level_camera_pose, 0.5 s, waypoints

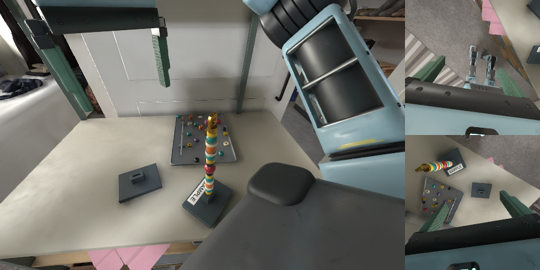R -111 90 215, 0 100 0, -73 0 -68, 110. L -267 177 -62, 0 100 0, 73 0 68, 110. Base. Head -43 40. Camera 464, 0 65 76, 100 0 0
R472522304500600500427500432110 L433544234500600500573500568110 B500500500 E500500

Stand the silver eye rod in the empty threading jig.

R473530313497600507422503437061 E501500
